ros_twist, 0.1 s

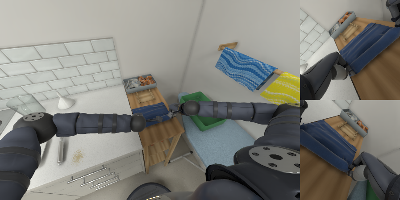R 461 -304 936, 0 0 -100, 100 2 0, 0, tips 12 43 124, 17 51 126, 6 45 63, -10 43 56, -22 42 51. L 466 -89 934, 0 1 -100, -99 15 1, 0, tips 8 -55 119, 19 -36 119, 6 -46 62, -10 -43 56, -22 -42 51. Base. Head -20 46. Camera 126 -28 1511, 66 -24 -72, -34 -94 0

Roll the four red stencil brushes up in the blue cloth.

right_twist: {linear: {x: 0.012, y: -0.003, z: 0.019}, angular: {x: 0.00, y: 0.00, z: 0.00}}
right_gripper: {position: 0.000}
right_thumb: {thumb_x: 0.000, thumb_y: 0.000, thumb_z: 0.000}
right_index: {index_x: 0.000, index_y: 0.000, index_z: 0.000}
right_middle: {middle_x: 0.000, middle_y: 0.000, middle_z: 0.000}
right_ring: {ring_x: 0.000, ring_y: 0.000, ring_z: 0.000}
right_little: {little_x: 0.000, little_y: 0.000, little_z: 0.000}
left_twist: {linear: {x: 0.000, y: -0.007, z: 0.017}, angular: {x: 0.00, y: 0.00, z: 0.00}}
left_gripper: {position: 0.000}
left_thumb: {thumb_x: 0.000, thumb_y: 0.000, thumb_z: 0.000}
left_index: {index_x: 0.000, index_y: 0.000, index_z: 0.000}
left_middle: {middle_x: 0.000, middle_y: 0.000, middle_z: 0.000}
left_ring: {ring_x: 0.000, ring_y: 0.000, ring_z: 0.000}
left_little: {little_x: 0.000, little_y: 0.000, little_z: 0.000}
cmd_vel: {linear: {x: 0.000, y: 0.000}, angular: {z: 0.00}}
head: {pan: 0.00, tilt: 0.00}
